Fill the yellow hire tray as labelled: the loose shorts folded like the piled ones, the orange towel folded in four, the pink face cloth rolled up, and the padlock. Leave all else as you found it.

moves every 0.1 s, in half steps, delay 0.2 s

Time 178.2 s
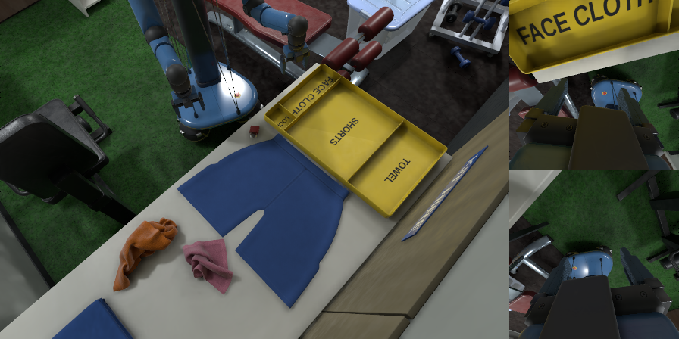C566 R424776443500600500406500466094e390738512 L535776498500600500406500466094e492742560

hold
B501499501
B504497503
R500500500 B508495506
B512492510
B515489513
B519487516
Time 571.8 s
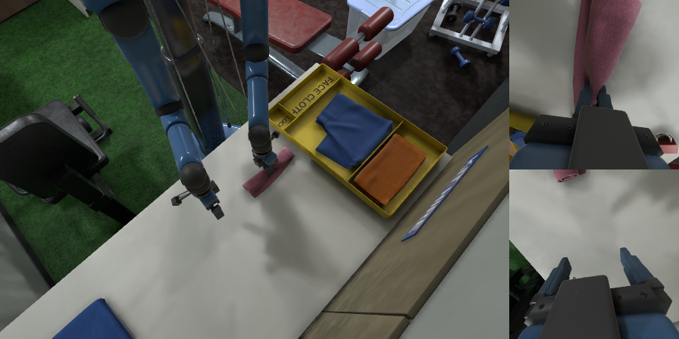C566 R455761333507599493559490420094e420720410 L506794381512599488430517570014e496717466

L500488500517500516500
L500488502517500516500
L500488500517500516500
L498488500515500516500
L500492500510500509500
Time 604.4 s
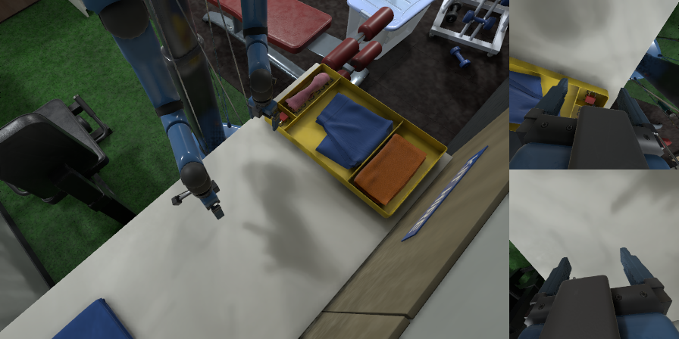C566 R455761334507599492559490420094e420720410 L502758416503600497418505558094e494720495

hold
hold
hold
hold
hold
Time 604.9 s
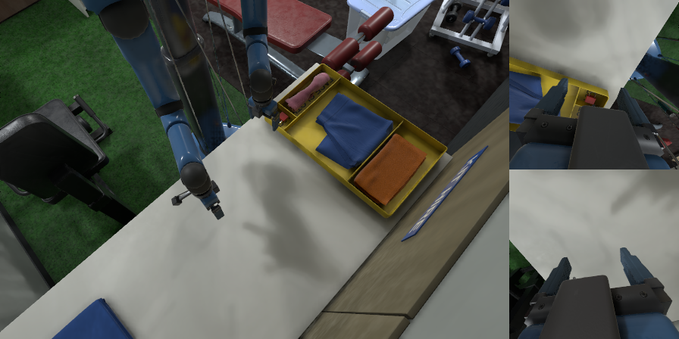C566 R455761334507599492559490420094e420720410 L502758416503600496419505558094e494720495

hold
hold
hold
hold
hold
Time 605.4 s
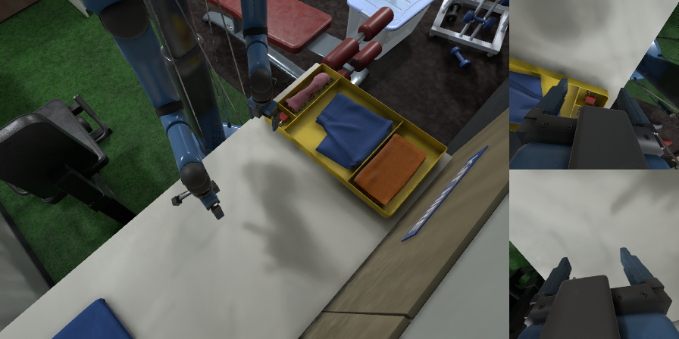C566 R455761333507599492559490420094e420720410 L502758416503600496419505558094e494720495

done
